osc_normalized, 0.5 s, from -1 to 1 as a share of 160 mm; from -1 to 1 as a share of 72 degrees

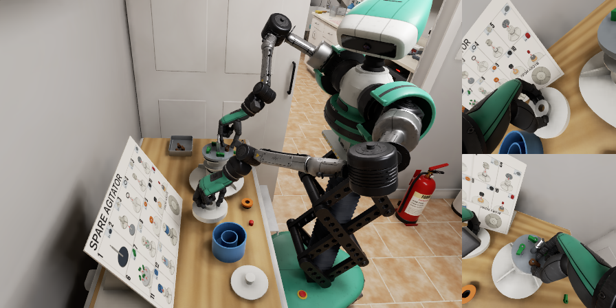R 474 13 181, 5 20 -98, 97 -26 0, 8, tips 15 31 125, 15 63 126, 6 44 74, -10 40 66, -21 39 60. L 540 216 87, 1 1 -100, -100 0 -1, 30, tips 15 -23 125, 24 -68 125, 6 -68 125, -10 -43 56, -22 -42 51. Base. Camera 571 923 751, -10 -83 -56, -99 8 6

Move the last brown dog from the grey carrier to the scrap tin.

[-0.003, 0.003, -0.037, 0.000, 0.000, 0.000, 0.93, -0.001, 0.034, 0.000, 0.008, -0.035, 0.000, 0.000, 0.000, 0.000, 0.000, 0.000, 0.000, 0.000, 0.000, 0.000, 0.000, 0.000, 0.000, 0.000, 0.000, 0.000, 0.68, 0.000, 0.000, 0.000, 0.000, 0.000, 0.000, 0.000, 0.000, 0.000, 0.000, 0.000, 0.000, 0.000, 0.000, 0.000, 0.000, 0.000, 0.000]
